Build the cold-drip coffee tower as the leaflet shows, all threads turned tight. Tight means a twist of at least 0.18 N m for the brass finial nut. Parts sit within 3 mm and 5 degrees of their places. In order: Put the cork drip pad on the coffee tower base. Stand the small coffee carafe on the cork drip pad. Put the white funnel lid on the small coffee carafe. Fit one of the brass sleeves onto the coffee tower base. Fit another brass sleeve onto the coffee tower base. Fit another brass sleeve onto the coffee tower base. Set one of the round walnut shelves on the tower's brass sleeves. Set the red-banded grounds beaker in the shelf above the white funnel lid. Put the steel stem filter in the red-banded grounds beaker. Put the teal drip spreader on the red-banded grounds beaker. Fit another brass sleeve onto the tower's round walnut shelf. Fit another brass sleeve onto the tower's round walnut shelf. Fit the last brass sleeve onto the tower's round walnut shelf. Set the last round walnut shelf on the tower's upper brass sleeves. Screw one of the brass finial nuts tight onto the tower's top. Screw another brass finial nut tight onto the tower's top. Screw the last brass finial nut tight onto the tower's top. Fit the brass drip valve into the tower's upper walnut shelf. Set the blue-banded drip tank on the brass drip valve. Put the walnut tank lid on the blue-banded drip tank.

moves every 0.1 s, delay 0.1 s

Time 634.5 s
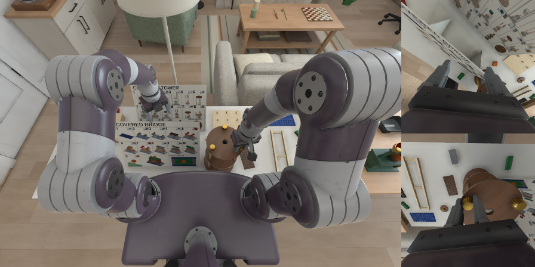C562 R542657314500600501400500499025e546537283 L454651350500600500584500554080e454550296 E500562

R500501498500556501500
R500501498500557500500
R500501498500557501500
R500501498500557501500
R500501498500556500500
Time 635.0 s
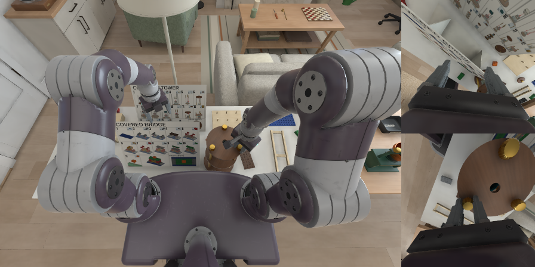C562 R542657314500600501440499580025e546537283 L454651350500600500584500554080e454550296 E500562

R500500498500556500500
R500500499500557501500
R500500499500556501500
R500500499500556500500
R500500499500555500500
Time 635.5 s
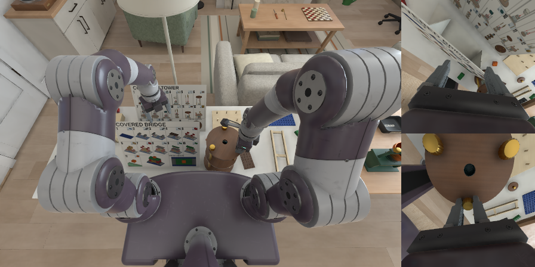C562 R542657314500600501547499588025e546537284 L454651350500600500584500554080e454550296 E500562

R500500499500556500500
R500500499500552500500
R500500499500532500500
hold
R500500499500502500500
